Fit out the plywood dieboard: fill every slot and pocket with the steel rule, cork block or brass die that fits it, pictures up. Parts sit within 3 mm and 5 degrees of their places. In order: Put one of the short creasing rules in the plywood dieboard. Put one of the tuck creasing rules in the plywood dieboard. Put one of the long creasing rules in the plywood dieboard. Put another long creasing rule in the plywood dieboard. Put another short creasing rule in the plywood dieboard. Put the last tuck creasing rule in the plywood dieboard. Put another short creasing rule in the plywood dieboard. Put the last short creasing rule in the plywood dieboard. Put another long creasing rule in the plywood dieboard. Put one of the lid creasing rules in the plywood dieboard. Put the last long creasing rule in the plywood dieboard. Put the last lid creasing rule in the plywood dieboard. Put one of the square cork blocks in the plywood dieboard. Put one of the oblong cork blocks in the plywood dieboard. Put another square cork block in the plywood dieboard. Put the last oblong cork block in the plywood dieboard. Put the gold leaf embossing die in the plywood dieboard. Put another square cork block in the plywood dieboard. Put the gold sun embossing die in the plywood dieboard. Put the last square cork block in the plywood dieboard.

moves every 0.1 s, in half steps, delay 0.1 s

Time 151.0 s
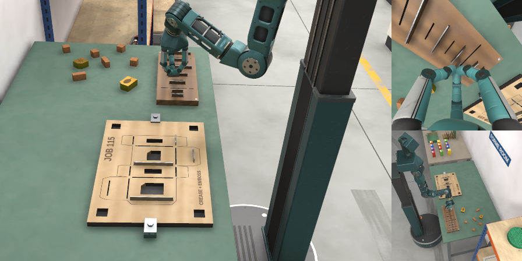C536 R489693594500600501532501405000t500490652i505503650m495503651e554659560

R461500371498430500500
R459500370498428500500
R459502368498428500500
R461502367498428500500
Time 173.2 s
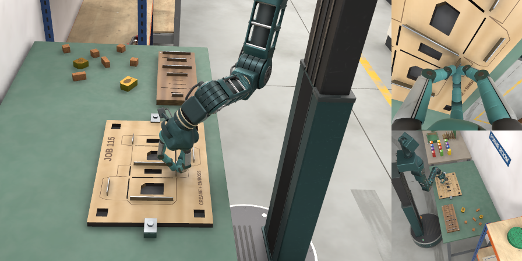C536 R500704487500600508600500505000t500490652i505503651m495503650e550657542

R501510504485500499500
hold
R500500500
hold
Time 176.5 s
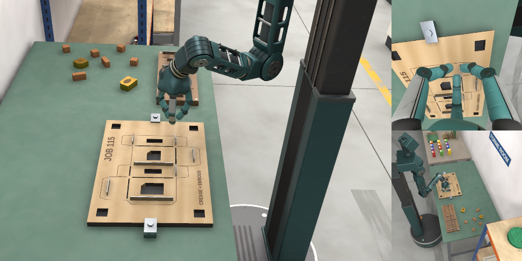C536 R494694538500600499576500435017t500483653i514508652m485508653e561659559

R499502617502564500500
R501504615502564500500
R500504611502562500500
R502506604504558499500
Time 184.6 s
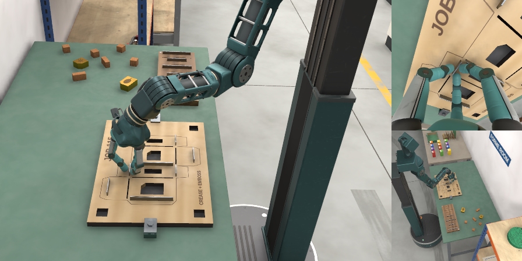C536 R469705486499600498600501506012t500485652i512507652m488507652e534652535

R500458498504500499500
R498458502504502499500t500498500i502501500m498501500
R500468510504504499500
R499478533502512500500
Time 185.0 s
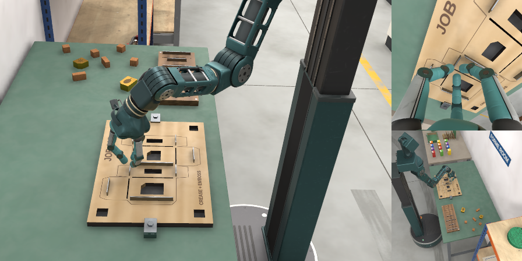C536 R469696487499600500600501505015t500484652i513508652m486508652e533651533

R497484562500524500500
R498490595500536500500
R500496621500546498500
R501500635500552498500
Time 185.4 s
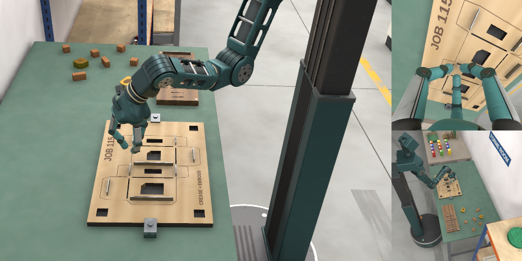C536 R468694499499600500599501490017t500483652i514508652m485508652e535653538

R501500637502556500500
R503500636502560500500
R505502636502562500500
R509502635502562500500
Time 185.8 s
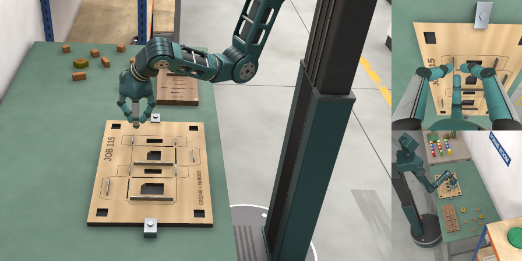C536 R469693531500600499584500446017t500483652i514508652m485508652e540657550

R510500637502562500500
R512500637502564500500
R513500634502564500500
R515500634502564500500
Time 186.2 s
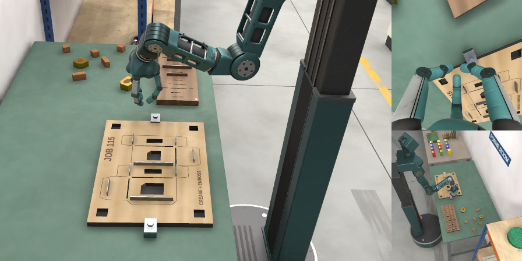C536 R471693560500600499551499414017t500483652i514508652m485508652e541657556

R515500634502564500500
R517500633502566500500
R519500633502564500500
R523500634502564498500
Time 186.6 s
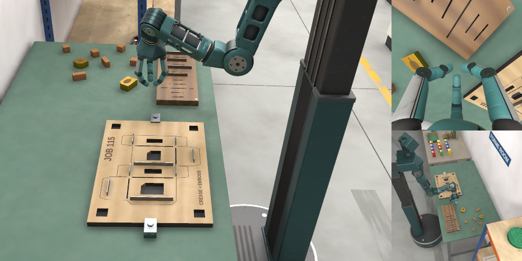C536 R475694588500600499506499400017t500483652i514508652m485508652e537656562

R524500636502562498500
R526500636504560499500
R528500635504558499500
R532500634502558500500
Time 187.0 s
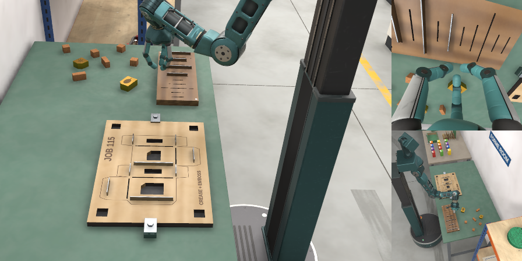C536 R480694616500600500462500408017t500483652i514508652m485508652e530652574

R534500634502556500500
R532502628502552500500
R532506620502546500500
R529506602502538500500
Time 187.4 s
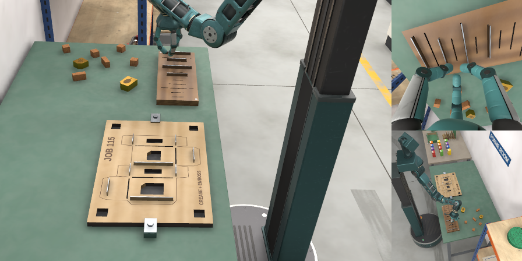C536 R487694644500600499429500430017t500483652i514508652m485508652e523644591

R523506577502530500500
R515504550502520500500
R508504525502510500500
R502502510
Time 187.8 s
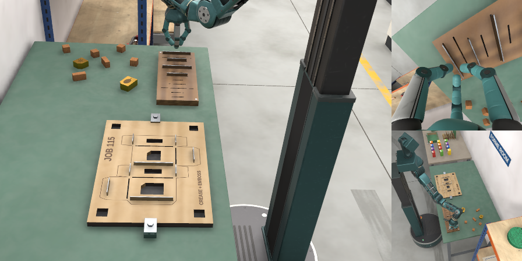C536 R491696659500600500416500445017t500483652i514508652m485508652e521638600

R500500502500500500500
hold
hold
R502514500
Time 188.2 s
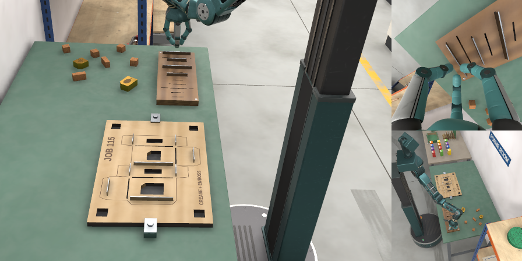C536 R492696660500600500416500446017t500483652i514508652m485508652e521637601

R502526500
R502532500
R500530500t500502500i498499500m502499500
R500524500t500505500i496498500m504498500
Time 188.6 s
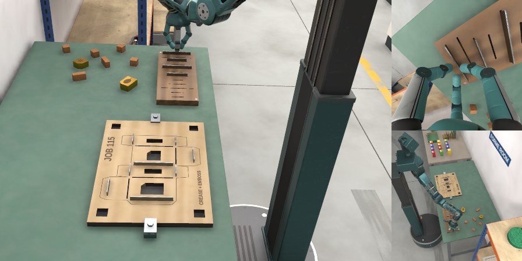C536 R492702659500600500416500445016t500483652i514508652m486508652e521637601

R500516500
R500508500t500505500i496498500m504498500
Rt500505500i496498500m504498500
Rt500505500i496498500m504498500
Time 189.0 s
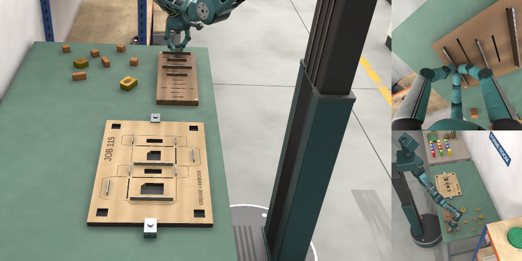C536 R492704660500600500416500445006t500489653i510506653m490506652e520637601

Rt500499500i501500500m504498500
Rt500499500m505497500
Rt500501500i498499499m503498500
Rt500514493i482490489m515491489
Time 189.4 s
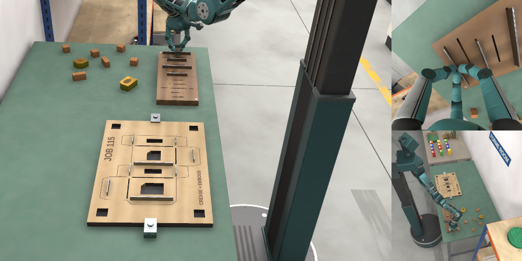C536 R492704660500600500416500445005t500489653i512507653m493504653e520637601

Rt500525484i468482475m528484475
R500498500t500531476i461477462m536479462
R500490500t500529478i462478463m534480464
R500478500
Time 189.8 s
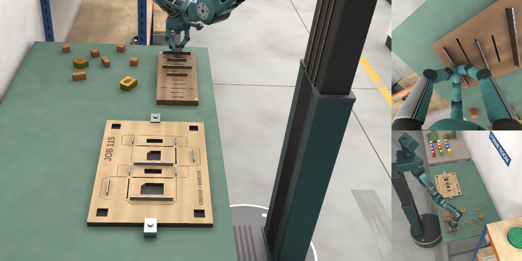C536 R492704659500600500416500445000t500494651i509505652m495503651e520637601

R500464500i463479464
R500456500
R499464494500498500500
R497478486500494500500
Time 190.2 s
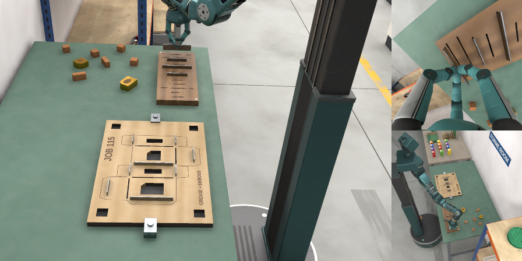C536 R492696660500600500416500445000t500494651i509505652m495503651e521637601

R492488465500484500500
R487492439500476500500
R480496410500464500500
R476496391500454500500
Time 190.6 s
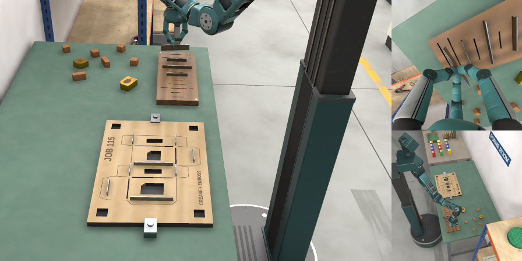C536 R490694650500600500424500435000t500494651i509505652m495503651e523642594

R475498377500446500500
R476500372500442500500
R478502370498440500500
R479500369498438500500
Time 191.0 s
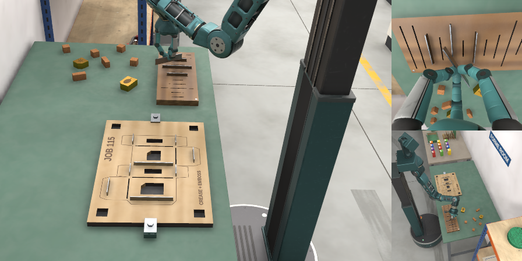C536 R485693624500600501456501410000t500494651i509505652m495503651e530652577

R482500371498436500500
R484500370498434500500
R486500372498432500500
R486500372498432500500
